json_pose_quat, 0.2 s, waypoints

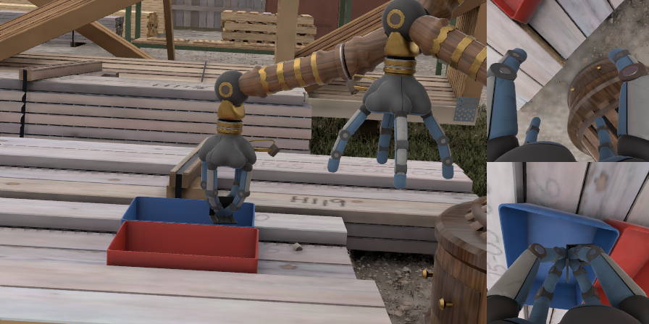R 734 -285 212, 2 0 -100, 54 84 1, 7, tips 0 -15 177, 11 0 177, 1 11 177, -12 -2 177. L 406 12 393, 0 0 -100, 0 -100 0, 195, tips 0 110 179, 110 0 179, 0 -110 179, -110 0 179. Camera 670 1547 702, 1 -98 -20, -100 -2 5
{"right": {"position": [0.734, -0.285, 0.212], "rotation": [0.011, 0.281, 0.960, 0.004], "gripper": 0.007, "thumb": [0.000, -0.015, 0.177], "index": [0.011, 0.000, 0.177], "middle": [0.001, 0.011, 0.177], "ring": [-0.012, -0.002, 0.177]}, "left": {"position": [0.406, 0.012, 0.393], "rotation": [0.001, -1.000, 0.000, 0.001], "gripper": 0.195, "thumb": [0.000, 0.110, 0.179], "index": [0.110, 0.000, 0.179], "middle": [0.000, -0.110, 0.179], "ring": [-0.110, 0.000, 0.179]}}

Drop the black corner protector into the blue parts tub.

{"right": {"position": [0.735, -0.284, 0.193], "rotation": [0.018, 0.281, 0.960, 0.004], "gripper": 0.000, "thumb": [0.000, -0.014, 0.177], "index": [0.009, -0.001, 0.176], "middle": [0.001, 0.009, 0.176], "ring": [-0.011, -0.001, 0.176]}}
